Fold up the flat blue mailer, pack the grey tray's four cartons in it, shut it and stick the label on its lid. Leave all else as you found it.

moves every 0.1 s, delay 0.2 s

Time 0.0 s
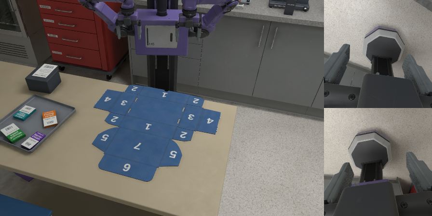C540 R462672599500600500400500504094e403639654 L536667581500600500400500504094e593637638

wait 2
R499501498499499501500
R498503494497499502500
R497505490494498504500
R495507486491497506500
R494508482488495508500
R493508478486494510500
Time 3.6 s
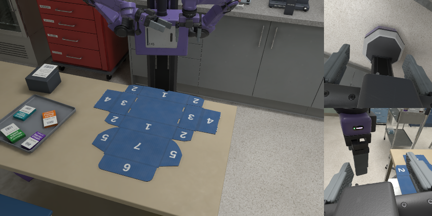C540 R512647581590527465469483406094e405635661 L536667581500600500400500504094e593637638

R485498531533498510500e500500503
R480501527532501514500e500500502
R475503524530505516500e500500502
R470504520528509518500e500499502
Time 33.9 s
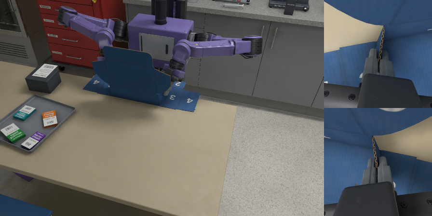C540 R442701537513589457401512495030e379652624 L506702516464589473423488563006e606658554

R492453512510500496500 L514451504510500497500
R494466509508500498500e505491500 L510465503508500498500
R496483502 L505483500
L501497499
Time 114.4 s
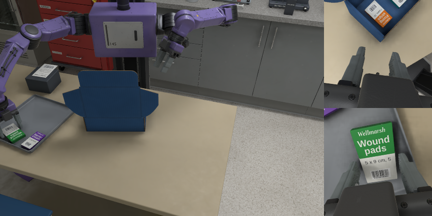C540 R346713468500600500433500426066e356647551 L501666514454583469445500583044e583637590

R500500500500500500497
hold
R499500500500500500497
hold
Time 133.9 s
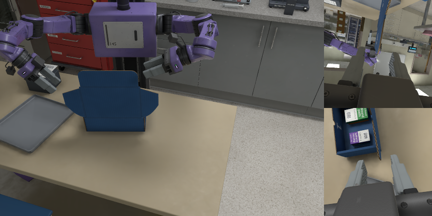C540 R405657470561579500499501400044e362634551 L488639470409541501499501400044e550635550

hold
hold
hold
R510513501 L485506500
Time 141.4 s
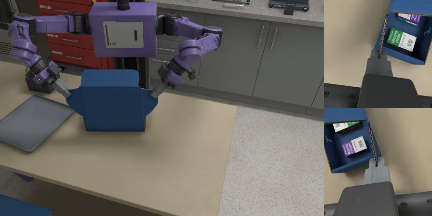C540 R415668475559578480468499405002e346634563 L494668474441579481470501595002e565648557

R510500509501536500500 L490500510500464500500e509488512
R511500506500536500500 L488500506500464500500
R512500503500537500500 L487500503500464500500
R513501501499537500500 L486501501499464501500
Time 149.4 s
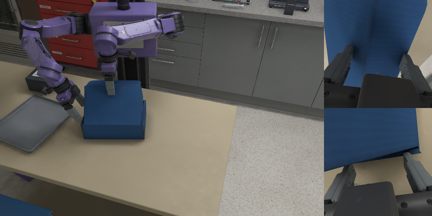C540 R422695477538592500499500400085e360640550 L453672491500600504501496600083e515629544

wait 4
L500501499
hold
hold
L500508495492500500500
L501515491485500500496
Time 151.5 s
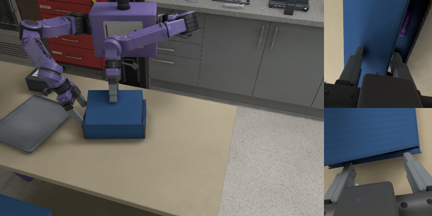C540 R422695477539592500499500400085e360641550 L454688490500591458500542591059e531629546

L499507510522500500500e488509494
L499511507517500500495
L499516505512500500500
L500517503510500500491
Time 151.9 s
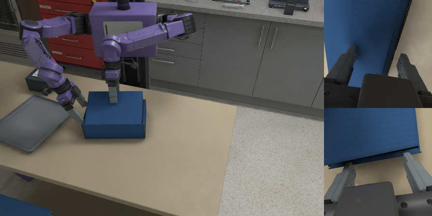C540 R422695477539592500499500400085e360641550 L454689493500598481500519598073e527631544

L500516502508500500500
L500514501508500500500
L500510500
hold
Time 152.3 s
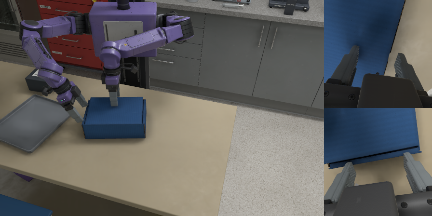C540 R422696477539592500499501400085e360641550 L454694495500600494500506600064e525635542

hold
hold
R498505514 L499503513
R496505528 L497505527e510496503
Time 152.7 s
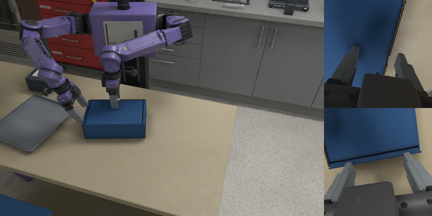C540 R422696477539592500499501400085e360641550 L454696495500600496500504600064e524635542

R495506540 L496505539e513494504
R494506542 L495504542e511494504
R494506541 L495504542e509493504
R494506540 L496504541
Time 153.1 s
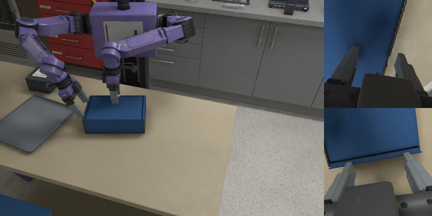C540 R421695489539592500499500400085e351639556 L453696506500600495500505600064e528633544

R495506540 L496504541
R495506539e478503522 L496504539
R495506535 L496504536
R496506531 L497504531
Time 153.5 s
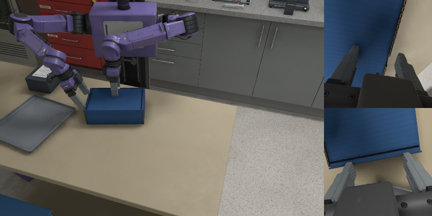C540 R419696503539592500498500400085e342638565 L451696520499600494500506600064e531629546

R496506526 L497504527
R497506523 L498504523e500499500
R498506515 L499504516
R499505508
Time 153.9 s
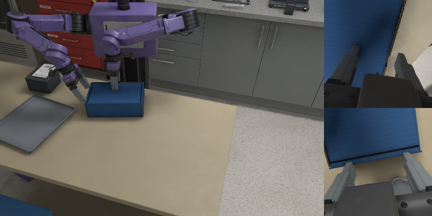C540 R418696513539592500498501400085e337639571 L450696530500600494500506600064e531626547

L500504503
hold
hold
R499486501 L500484501
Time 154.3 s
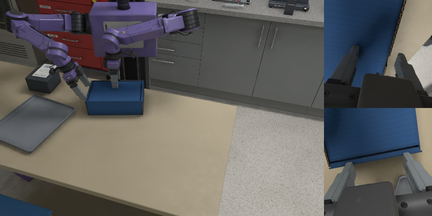C540 R418696514539592500498501400085e336639572 L450696531500600495500505600065e532626547

R499466501 L500465501
R500447500e503483505 L499447500e500478513
R500445501e504483504 L500446502501500500500e499479512
R501462501e504489501 L500463502
R500482500 L500483500
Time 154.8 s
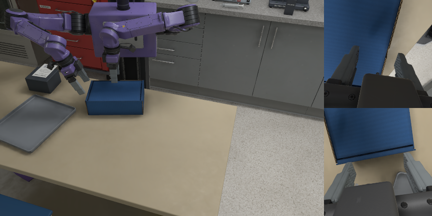C540 R418681515538593500499500400085e337634573 L450681532500600496500504600064e532619551

hold
hold
hold
hold
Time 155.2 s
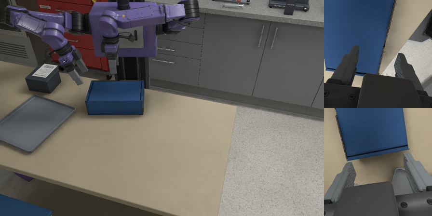C540 R418676514538593500499500400085e338632574 L450677532500600497500503600064e532618552

hold
hold
R501501499
hold
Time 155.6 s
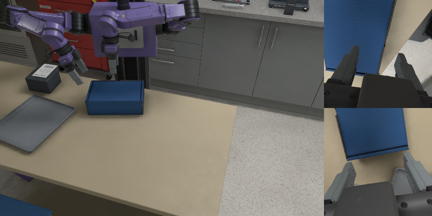C540 R418676515538593500499500400085e338632574 L450677532500600497500503600064e532618552

hold
hold
hold
B498500497
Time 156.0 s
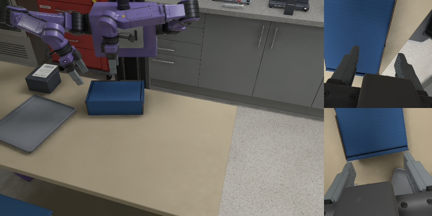C540 R418676514538593500499500400085e338632573 L450677532500600497500503600064e532618552

B492500487
B483500471
R498499503 L499499503 B474501455
B467502442
B461502433
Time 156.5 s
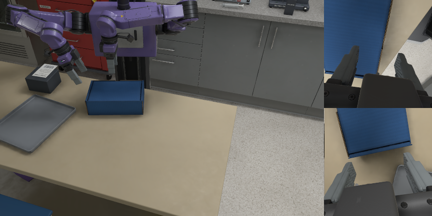C540 R413677520537593498494501400085e335632588 L445677536499600497505503600064e527618553

R499499502 L499499502 B457503428
L501500501500501500500 B456503425
L501500501 B456503424
B458503429
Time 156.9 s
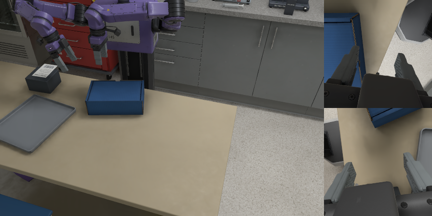C540 R393677548537593491474500403085e330632631 L429677557499600497525503597064e511618557

B461503435
B467502446
B475501460
R501501497 B484501474
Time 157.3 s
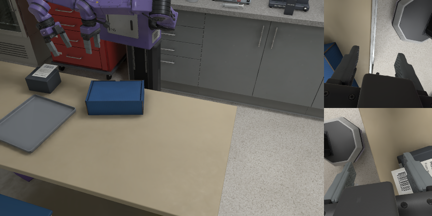C540 R379676582534593482454500411085e335633671 L416677583499600497546503589064e498618564

L501501496 B493501487
R501502496 L500501496500499500500
hold
hold
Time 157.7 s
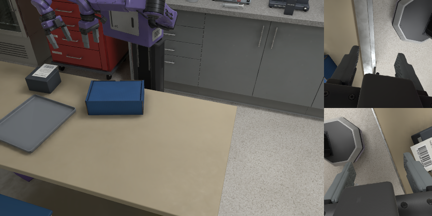C540 R378676590533593481450500414085e337632680 L414677589498600497550503586064e495618566

R500499501
hold
hold
hold
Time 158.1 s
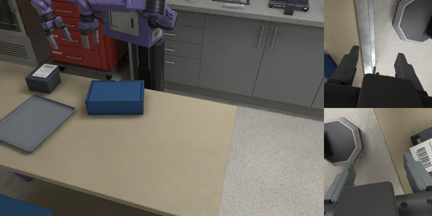C540 R378676589533593481450500413085e337632680 L414677589498600497550504587064e495618566

hold
hold
R500499500 L509498479500486501500 B500500500
R500498500500500500494 L518497457500471501493
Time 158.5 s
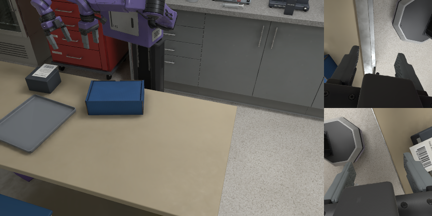C540 R378677589533593481450500414085e337632680 L414677589498600497550504587064e495618566

R501497500 L525496440500460502500e536496496
R501497499500500500493 L527496437500458502494e533498497
R501497500 L526495438500459502500e530499498
R499497500500500500493 L525495439499459502494e525498501
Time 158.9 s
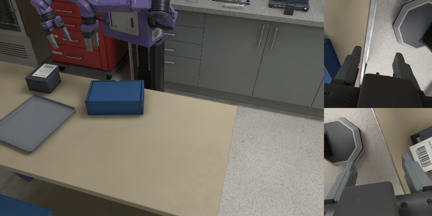C540 R378676589533593481450500414072e337632680 L420676574498600496517504598050e506616565

L525495439499459501500e521499501
R500497500500500500493 L526496438499458501493
L526495437500459502500
R500497500500500500493 L526495438500459502494
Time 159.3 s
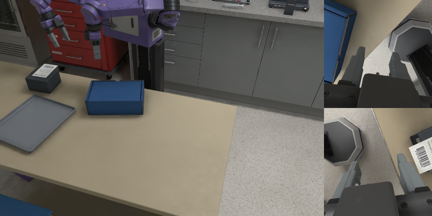C540 R378675589533593481450500414058e337632680 L429674552498600495466504594037e514616565

L525495438499459502500e504501499
R500497501500500500493 L525496439499459501493e499502498
R500497500 L525496438499459501500e494504497
R500497500500500500493 L526496438499459501494e489504497
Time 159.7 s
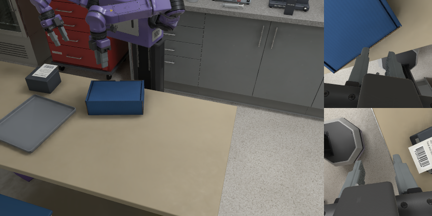C540 R378674589533593481450500414044e337631680 L438672529498600494423502564024e516616565

R500497500 L526496438499459502500e485507495
R500497500500500500493 L524496442499461502494e481509494
L516497461499473501500e485507495
L507498481
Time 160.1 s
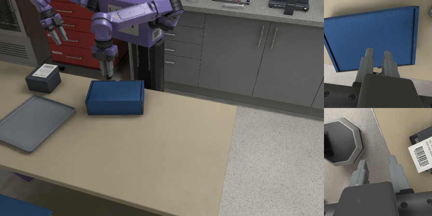C540 R378673589533593481450500414030e338631680 L448671506499600494402500518012e512619563

R500500501 L500499496499497500500
hold
L499500501
hold
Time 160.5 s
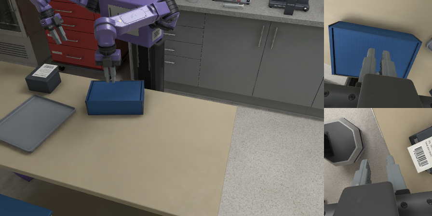C540 R378673589533593481450500414030e338631680 L451670499500600493400500500012e509619563

hold
hold
hold
hold
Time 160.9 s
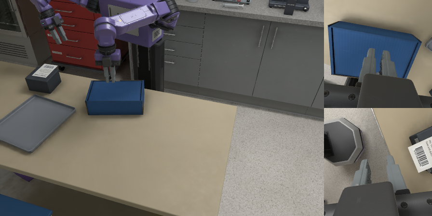C540 R378673589533593481450500414030e338631680 L450670499500600493400500500012e509619563

hold
R501500500
R505502501502501497500
R513505504505502493500e502496499
R521508507508505487500e503493500
R529509510511508481500e505488500
R533508510515512476500e506486500 L500499500
